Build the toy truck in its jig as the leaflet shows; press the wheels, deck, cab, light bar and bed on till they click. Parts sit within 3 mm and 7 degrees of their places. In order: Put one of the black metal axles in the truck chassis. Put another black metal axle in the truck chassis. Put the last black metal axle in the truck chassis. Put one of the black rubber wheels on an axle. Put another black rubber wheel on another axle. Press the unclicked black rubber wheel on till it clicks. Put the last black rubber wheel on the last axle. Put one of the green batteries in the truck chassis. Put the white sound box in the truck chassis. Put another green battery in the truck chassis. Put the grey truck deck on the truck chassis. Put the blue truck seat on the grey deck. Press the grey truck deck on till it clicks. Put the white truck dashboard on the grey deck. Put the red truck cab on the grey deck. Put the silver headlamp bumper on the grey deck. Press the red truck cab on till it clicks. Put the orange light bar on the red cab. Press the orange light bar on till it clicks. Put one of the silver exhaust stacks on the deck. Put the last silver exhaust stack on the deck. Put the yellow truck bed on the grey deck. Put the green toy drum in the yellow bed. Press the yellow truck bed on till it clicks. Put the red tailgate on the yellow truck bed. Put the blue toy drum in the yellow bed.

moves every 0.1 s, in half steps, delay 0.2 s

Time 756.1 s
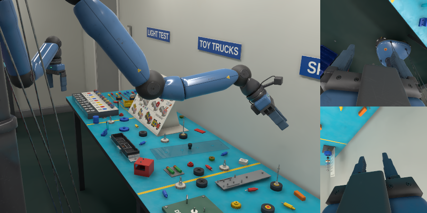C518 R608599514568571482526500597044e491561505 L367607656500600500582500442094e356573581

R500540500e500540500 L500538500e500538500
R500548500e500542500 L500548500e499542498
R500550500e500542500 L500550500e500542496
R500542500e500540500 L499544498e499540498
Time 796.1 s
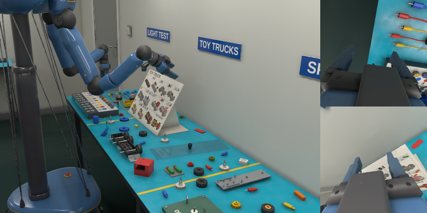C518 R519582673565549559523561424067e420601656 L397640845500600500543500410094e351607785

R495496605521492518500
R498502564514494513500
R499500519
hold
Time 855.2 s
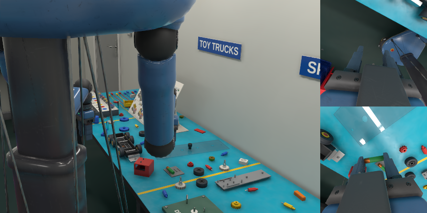C518 R507644568501600499600499494048e499606491 L417644587500600500563500422052e398607512

R481490524500464500500
R481488524500464500500
R480488522500464500500
R480488522500464500500
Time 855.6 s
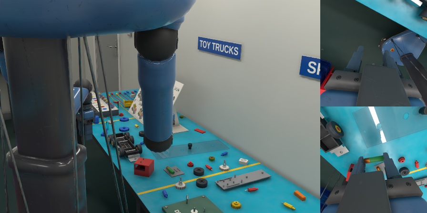C518 R502642574501600499597499526048e497604497 L417644587500600500563500422052e398608512

R479488520500462500500
R477486521500462500500
R477488521500464500500
R477488521500464500500
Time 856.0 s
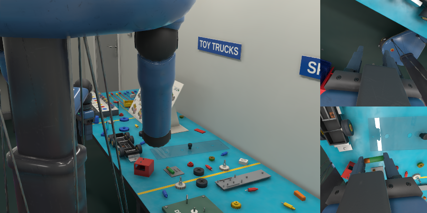C518 R498640578501600499587499550048e496602501 L417644587500600500563500422052e398608512

R477486521500464500500
R477488521498464501500
R474496519498464501500
R472504520500464500500
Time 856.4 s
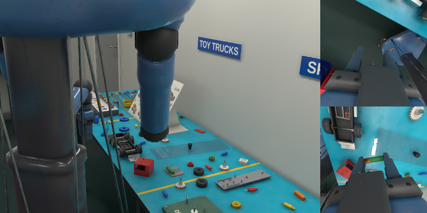C518 R493637583502600499570499572048e494599506 L417644587500600500563500422052e398608512

R472512520501464502500
R469516519501464502500
R469516519500464500500
R468516517500464500500
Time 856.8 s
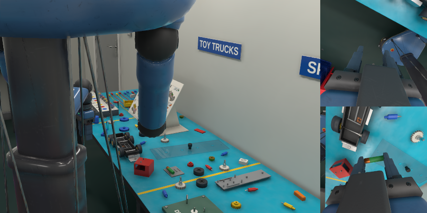C518 R486639588501600499547500588048e492597510 L417644587500600500563500422052e398608512

R467516515501464502500
R466518513501462502500
R466518513500462500500
R466516513500464500500
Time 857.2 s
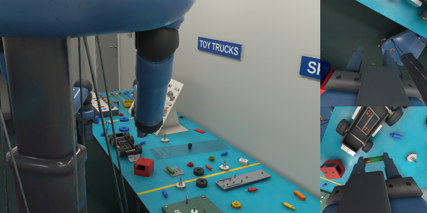C518 R479643591501600499520501598048e489595513 L417644587500600500563500422052e398607512

R467516511501464502500
R466518509501464502500
R466516509501464502500
R465516507500464500500
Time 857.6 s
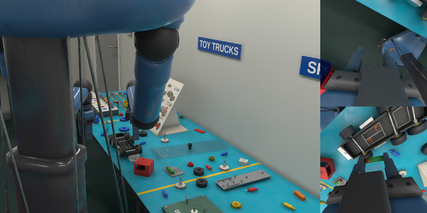C518 R471647594501600499488501599048e485592516 L417644587500600500563500422052e398608512

R467516506500464500500
R467514506501466502500
R481508503501480502500
R496502500500494500500
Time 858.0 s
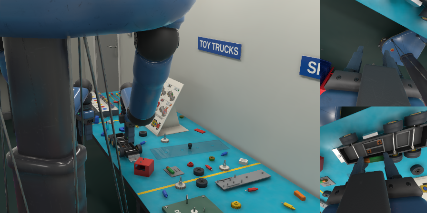C518 R464650596500600499464501593048e483590518 L417644587500600500563500422052e398608512

hold
hold
hold
R500514500
R500528500500502500500
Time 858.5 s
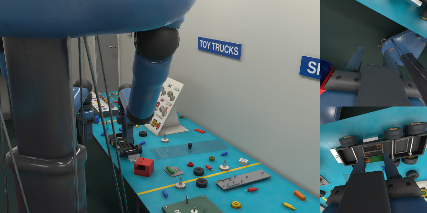C518 R463651596500600500458500591048e482589519 L417644587500600500563500422052e398607512

R500526500
R500518500
R500510500
hold
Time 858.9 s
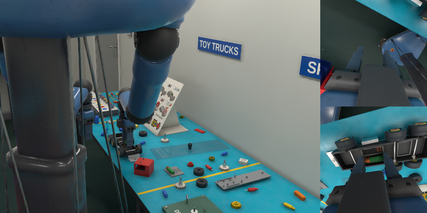C518 R463656596500600499459501591048e481589519 L417644587500600500563500422052e398608512

hold
R500500500500500500510
R500500500500500500507
hold
hold
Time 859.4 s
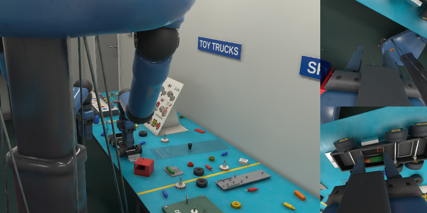C518 R463657596500600499459501591048e481588520 L417644587500600500563500422052e398607512

hold
hold
R499492498
R499480498
R500480500501500502466
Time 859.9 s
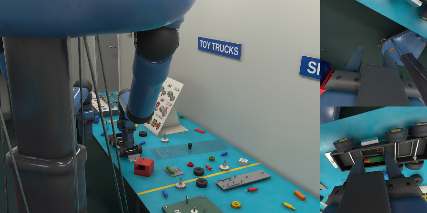C518 R463657596500600499459501591055e481588520 L417644587500600500563500422052e398608512

R500490500
hold
hold
hold
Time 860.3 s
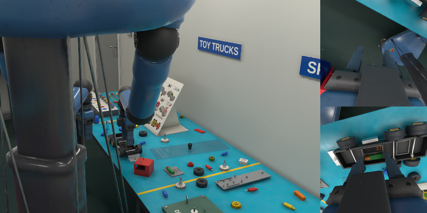C518 R463654596499600500459500591053e482589519 L417644587500600500563500422052e398607512

hold
hold
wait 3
R500506500
R500510500
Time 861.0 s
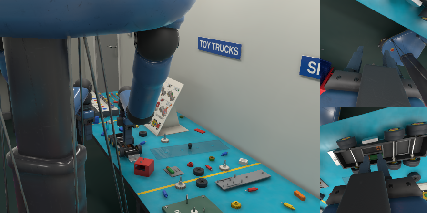C518 R463654596499600500459500591021e482589519 L417644587500600500563500422052e398607512

R500512500501500497500
R500514500
R502518499500500500500
R502520499
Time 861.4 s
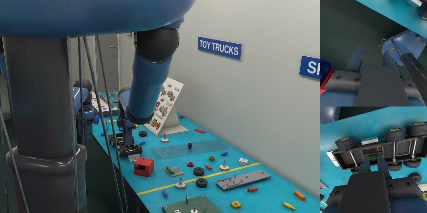C518 R463655596500600500459500591021e481589519 L417644587500600500563500422052e398607512

hold
hold
R499490498
R504466500
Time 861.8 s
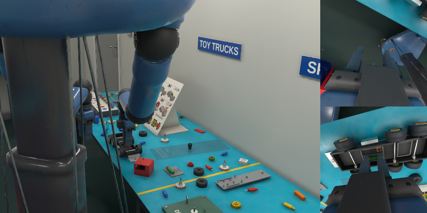C518 R463657596500600500459500591021e481588520 L417644586500600500563500422052e398607512

R526448506500504500500
R552450508500510500500
R580468509499516498500
R599488511497520499529
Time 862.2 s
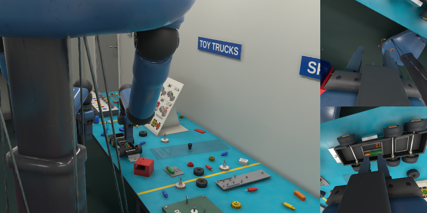C518 R467649597500600500461500592021e484589519 L417644587500600500563500422052e398608512

R608498510497522499500
R608500508497522499500
R607498501499522498500
R606496495499520498500
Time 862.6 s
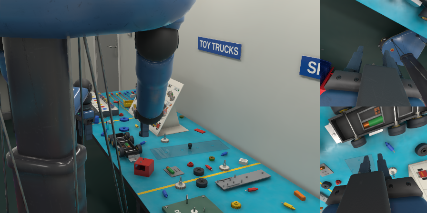C518 R488646599501600498476502597021e494589521 L417644587500600500563500422052e398608512

R606496491497520499500
R607496488497522499500
R606498482499522498500
R606500477499520498500
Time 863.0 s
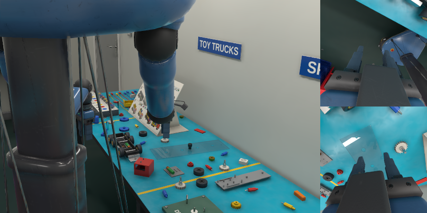C518 R509646599501600497490503599050e501588521 L417644587500600500563500422052e398608512

R603498472497520499500
R603496468497522499500
R601498464497522499500
R599498461498520501500
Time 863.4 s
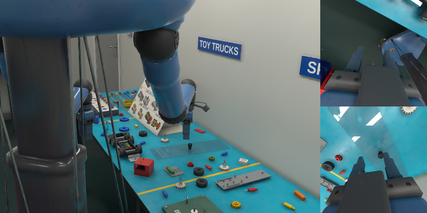C518 R533645594500600496506504600050e512588519 L417644587500600500563500422052e398608512

R597496457500520500500
R595498453499522498500
R593504450499522498500
R594510452502522499500
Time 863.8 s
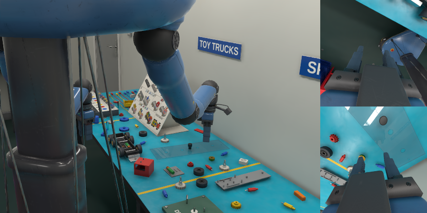C518 R555645585499600495523506597050e522588516 L417644587500600500563500422052e398608512

R594514452505522497500
R592518451507522496500
R581518452505522497500
R566514458505518497500
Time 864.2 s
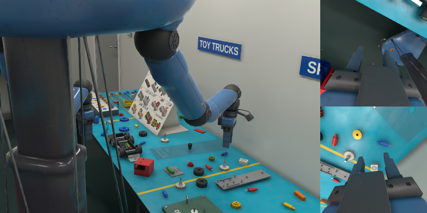C518 R579647573499600497541503591050e533587510 L417644587500600500563500422052e398608512

R539508475504510498500
R511502492
hold
hold
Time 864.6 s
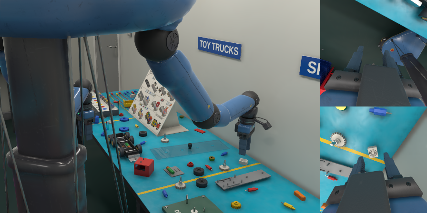C518 R591650566500600500551500586050e537587507 L417644587500600500563500422052e398607512

hold
hold
R499526498500500500490
R498550496
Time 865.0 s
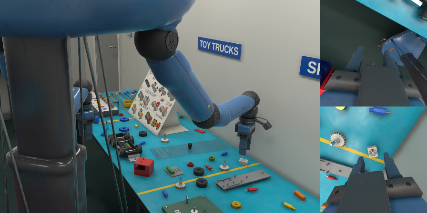C518 R591650566500600500551500586050e537587507 L417644587500600500563500422052e398607512

R498548496
R500532500
R500518500
R500508500
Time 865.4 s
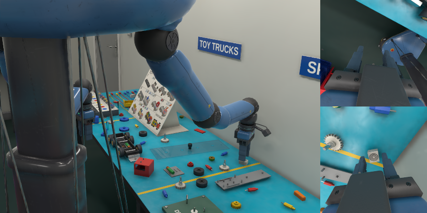C518 R591658565500600500551500586040e537587507 L417644587500600500563500422052e398608512

hold
hold
R500498500500500500460
hold
hold
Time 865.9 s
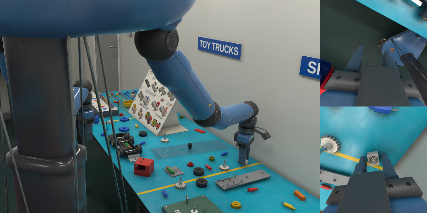C518 R591661565500600500551500586040e538586508 L417644587500600500563500422052e398607512

R499500498
hold
hold
hold
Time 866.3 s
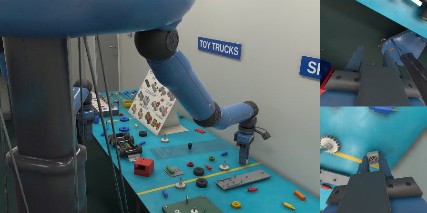C518 R591661565500600500551500586026e538586507 L417644587500600500563500422052e398607512

R500500500
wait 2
R500474500
R496450502500502500500
R477442517500510500500
R454446533500522500500
R431460546500530500500
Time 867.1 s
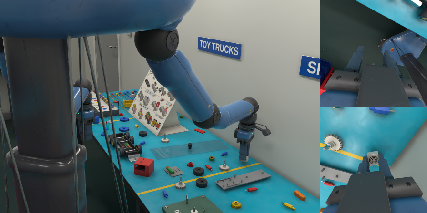C518 R590655566500600500551500586026e537587507 L417644587500600500563500422052e398608512

R419474552500536500500
R415478553501538502500
R412478547501538502500
R407478543501538502500
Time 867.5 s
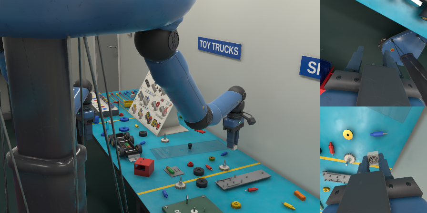C518 R574646576501600500571499570026e528589511 L417644587500600500563500422052e398607512

R407480538501538502500
R405480535501538502500
R405478530500538500500
R404482524500538500500
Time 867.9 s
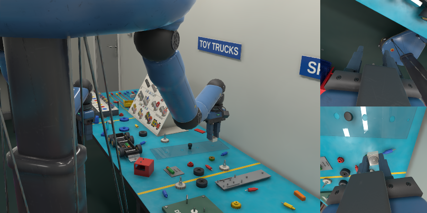C518 R556642585500600501587499550026e521590513 L417644587500600500563500422052e398607512

R403490518499538503500
R406498512499538503500
R405502505501538502500
R405504501500538500500
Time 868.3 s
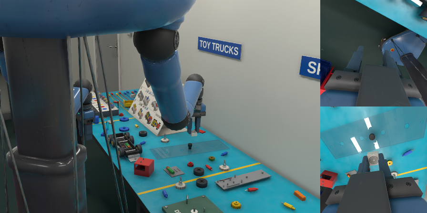C518 R532638591500600500598500519026e510592514 L417644587500600500563500422052e398607512

R406504498500538500500
R406504494500538500500
R408504490499540503500
R410506485499540503500
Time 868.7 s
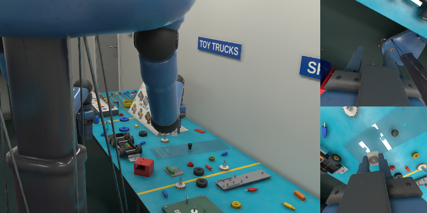C518 R511639591501600501599499490026e501595512 L417644587500600500563500422052e398607512

R411504482500538500500
R416504479500536500500
R425502479500532500500
R454502486500520500500
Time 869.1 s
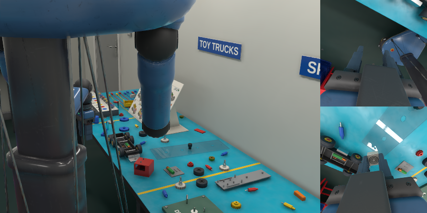C518 R493640588500600500593500464026e495597509 L417644587500600500563500422052e398607512

hold
hold
hold
hold
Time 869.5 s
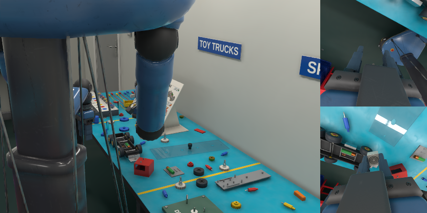C518 R483640585501600500586500450026e491598507 L417644587500600500563500422052e398607512

hold
B501504498
B503514491
B507528482
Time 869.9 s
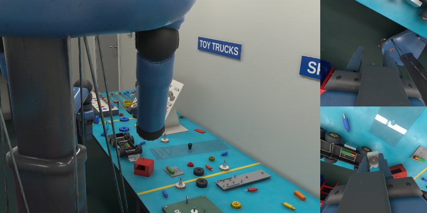C518 R483641585501600500587500450026e491598507 L417644587500600500563500422052e398607512

B510542474
B512551469
B513555466
B514553467
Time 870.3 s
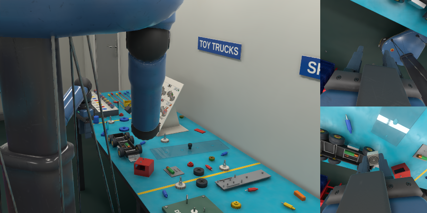C518 R480640587500600501584500446026e483598510 L415643592499600500559501419052e391608520

B512546471
B509534477
B505521485
R504498495501500502500 B502508494
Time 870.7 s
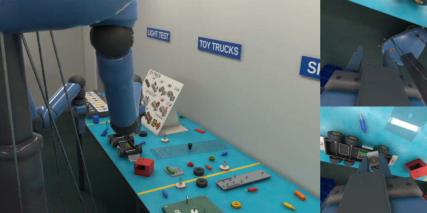C518 R471640596501600500578499438026e468598517 L405644607500600500550500414052e376607536

B505508493
B512520483
B520534472
B525544466
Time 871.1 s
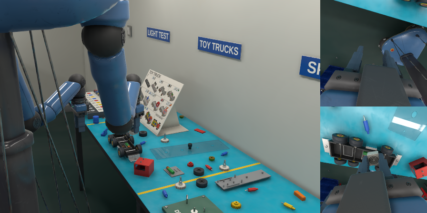C518 R471640597500600501575500434026e463598521 L406643611500600501547501412052e372607545

B527547463
B526545464
B522537470
B515525479
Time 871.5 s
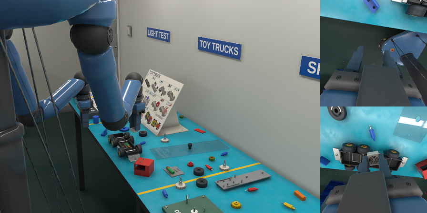C518 R470641607500600500569500428026e456598530 L407644627500600500538500408052e368608561

B506510490
hold
hold
hold
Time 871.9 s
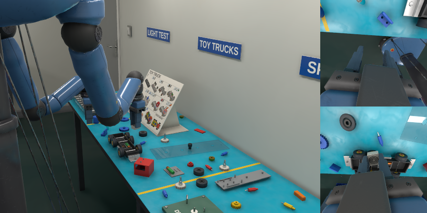C518 R471641615500600500564500423026e452598538 L410644639500600500532500405052e366607575

hold
hold
hold
hold
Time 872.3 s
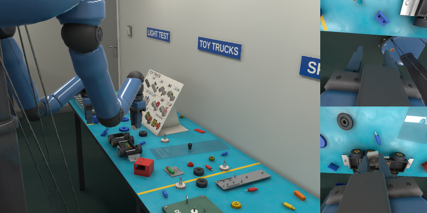C518 R471640613500600500564500423026e452598537 L410644637500600500532500405052e366608574

hold
R501498497
R497500499
R476504502500508500500
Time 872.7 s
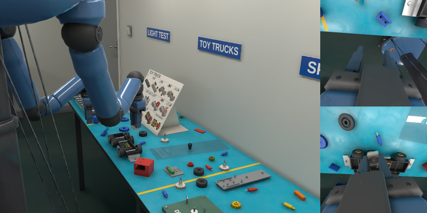C518 R471641614500600500564500423026e452598538 L410644638500600500532500405052e366608574

R447508503500520500500
R431516503500526500500
R429526499501528502500
R444534496501524502500
